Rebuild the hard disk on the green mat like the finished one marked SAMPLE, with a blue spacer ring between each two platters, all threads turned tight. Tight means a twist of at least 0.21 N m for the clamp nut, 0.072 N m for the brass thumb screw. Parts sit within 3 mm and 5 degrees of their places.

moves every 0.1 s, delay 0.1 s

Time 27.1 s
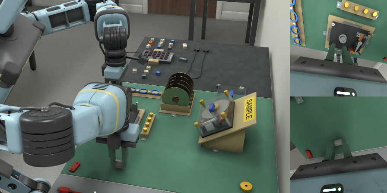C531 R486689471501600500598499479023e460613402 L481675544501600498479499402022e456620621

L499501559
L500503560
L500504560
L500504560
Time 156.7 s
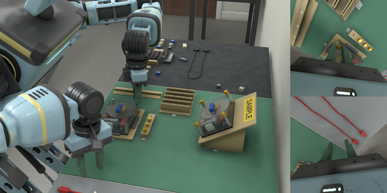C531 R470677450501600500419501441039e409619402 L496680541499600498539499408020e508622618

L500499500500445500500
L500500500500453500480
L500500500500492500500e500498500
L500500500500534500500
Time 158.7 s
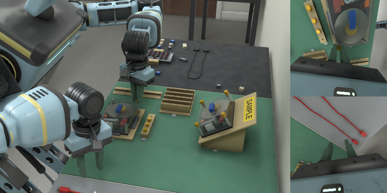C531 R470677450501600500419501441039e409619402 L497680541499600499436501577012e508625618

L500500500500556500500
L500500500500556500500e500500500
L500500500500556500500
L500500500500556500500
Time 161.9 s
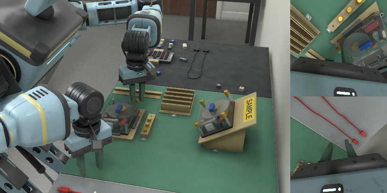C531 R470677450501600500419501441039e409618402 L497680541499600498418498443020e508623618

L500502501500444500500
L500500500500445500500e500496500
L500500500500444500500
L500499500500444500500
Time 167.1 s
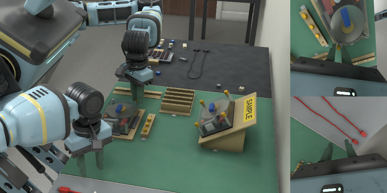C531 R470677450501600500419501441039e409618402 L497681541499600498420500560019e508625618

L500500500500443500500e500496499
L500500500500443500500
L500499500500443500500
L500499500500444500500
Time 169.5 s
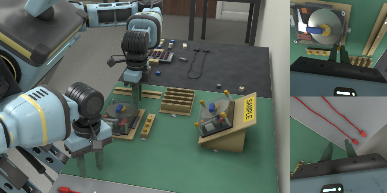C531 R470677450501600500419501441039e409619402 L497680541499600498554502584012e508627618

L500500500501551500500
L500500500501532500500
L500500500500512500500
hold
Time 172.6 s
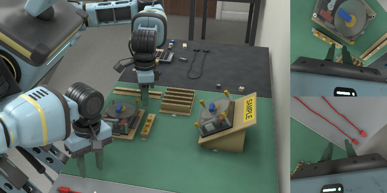C531 R470677450501600500419501441039e409619402 L503676530499600499470501595023e509621607

L506506492499454500500e500501493
L505507491500455500500e500502492
L505508491500457500500e500503492
L504510493500462500500e500503493
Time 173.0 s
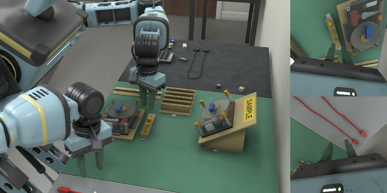C531 R470677450501600500419501441039e409619402 L506679526499600499416500554023e509622604

L502511496500474500500
L501510499500486499500
L501506500
L500502500500499500500
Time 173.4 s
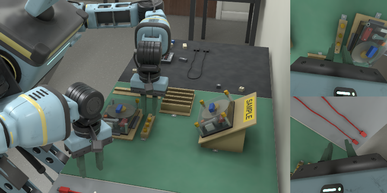C531 R470677450501600500419501441039e409619402 L507683525499600499403500522023e509623603

hold
L500500500
L500501500
L500506500
L500511499
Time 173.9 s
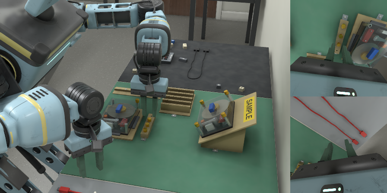C531 R470677450501600500419501441039e409619402 L507684525499600499402499522023e509624602

L500512499
L500511500
L500507500499500500500
L500502500
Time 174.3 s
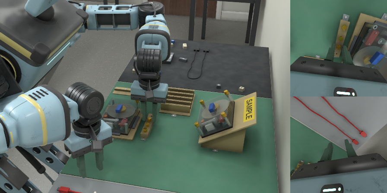C531 R470677450501600500419501441039e409619402 L507689524499600498402499522023e509627602

hold
L500500500500500500477
hold
hold
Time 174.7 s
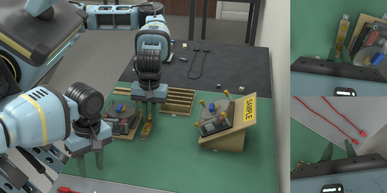C531 R470677450501600500419501441039e409619402 L507689524499600498402499522012e509627603

hold
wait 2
L500491500
L499481501500498500500
L495474504500486500500
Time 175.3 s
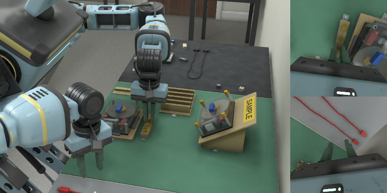C531 R470677450501600500419501441039e409619402 L507686524499600498402500522012e509625603

L490473508500472500500
L484476511500461500500
L480481513501455500500e499482511
L480486515501453501500e498484512
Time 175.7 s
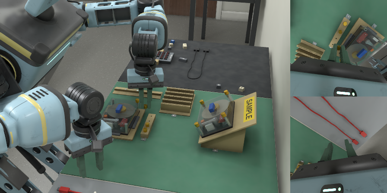C531 R470677450501600500419501441039e409619402 L501675528499600498403499475012e508618607

L480489514500453501500e498488513
L480491514500452500500e498489511
L480493515500452500500e497489509
L480493514500453500500e496485509
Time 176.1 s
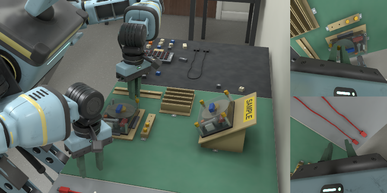C531 R470677450501600500419501441039e409619402 L492670535499600498444498417012e507612612

L479496515500453501500
L478497516500452501500
L477500517500453501500
L478506516501456500500
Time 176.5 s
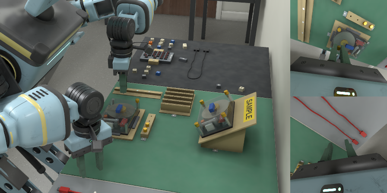C531 R470677450501600500419501441039e409619402 L483669541499600498512498401012e506607617

L480512514501462500500
L487516509500475500500
L494516504500487500500e501503499
L498510501500495501500e501502500
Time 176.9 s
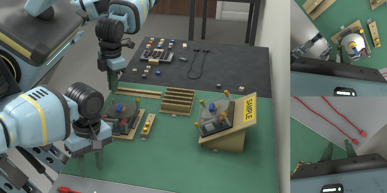C531 R470677450501600500419501441039e409619402 L475674546499600498556499417012e506607617

L500503500
hold
hold
hold
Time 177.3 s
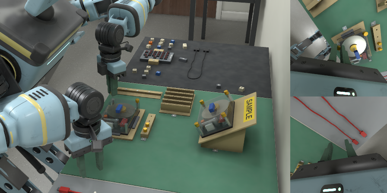C531 R470677450501600500419501441039e409619402 L475676546499600498558499419012e506608618

L500501499
L500502499
L500504499
L500505500
L500505500
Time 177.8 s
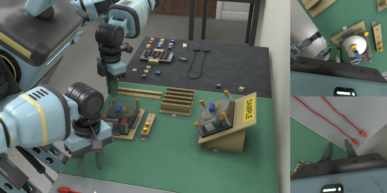C531 R470677450501600500419501441039e409619402 L475677546498600498558500419012e506608617

L500505500
L500505500
L500505500
hold
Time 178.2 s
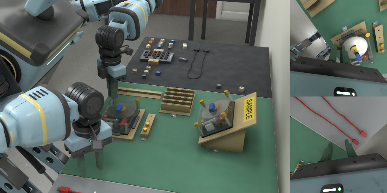C531 R470677450501600500419501441039e409619402 L475679546499600498558500419012e506610617

L500500500
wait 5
L500500500500524500500
L500500500500548500500
L500500500500556500500e501505500
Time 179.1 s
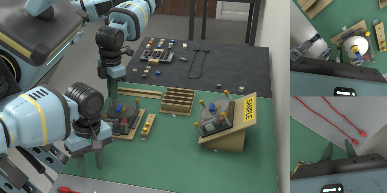C531 R470677450501600500419501441039e409619402 L475679546499600498536499407012e507612617

L500500500500556500500
L500500500500556500500
L500500500500556500500e501505500
L500500500500557500500
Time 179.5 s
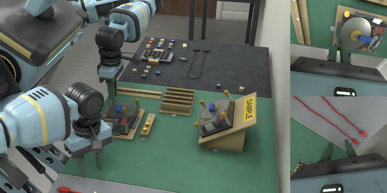C531 R470677450501600500419501441039e409619402 L475679546499600498453498412012e507614617

L500500500500557500500e501505501
L500500500500557500500
L500500500500557500500e501504502
L500500500500557500500
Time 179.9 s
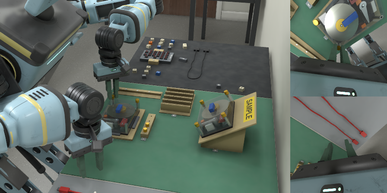C531 R470677450501600500419501441039e409619402 L475679546499600498402499478012e508616617

L500500500500557500500e501504500
L500500500500556500500
L500500500500557500500e500504499
L500500500500557500500
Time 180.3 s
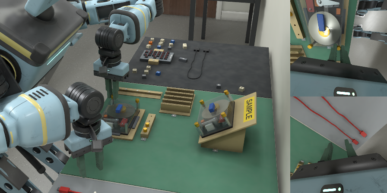C531 R470677450501600500419501441039e409619402 L475679546499600498420500560012e508618617

L500500500500557500500e500504499
L500500500500556500500
L500500500500556500500e500504499
L500500500500557500500
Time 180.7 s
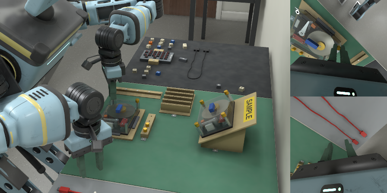C531 R470677450501600500419501441039e409619402 L475679546499600498494502600012e508620618

L500500499501557500500e501501499
L500500499501557500500
L500500499500556500500
L500500499500557500500e501505500
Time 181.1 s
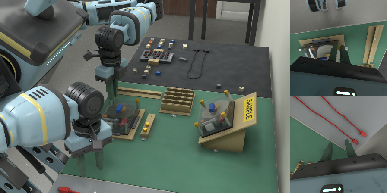C531 R470677450501600500419501441039e409619402 L475679546499600499572502569012e508622617

L500500499500557500500
L500500499500556500500e500501499
L500500499500552500500
L500500499500533500500
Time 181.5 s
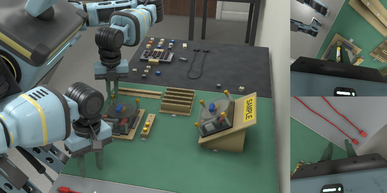C531 R470677450501600500419501441039e409619402 L475679546499600499600501492012e508623617

hold
hold
L499500499500500500500
L499500499500496500510
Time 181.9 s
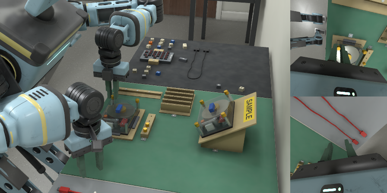C531 R470677450501600500419501441039e409619402 L475679546499600499596500472012e508623617

L500500499500475500507
L500500499500453500500e500496500
L500500500499444500500
L500500500499442500500
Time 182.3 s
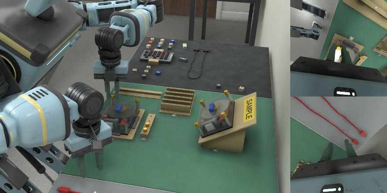C531 R470677450501600500419501441039e409619402 L475679546499600499598501519019e508622617

L500500501500441500500e500496502
L500500500500441500500
L500500500500441500500e499494499
L500500500500442500500
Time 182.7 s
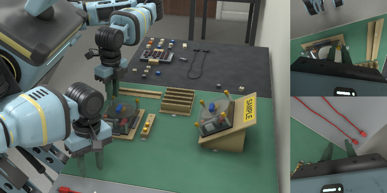C531 R470677450501600500419501441039e409619402 L475679546499600499546502589019e508621617

L500500500499442500500
L500500500499441500500e499495501
L500500500500441500500
L500500500500442500500
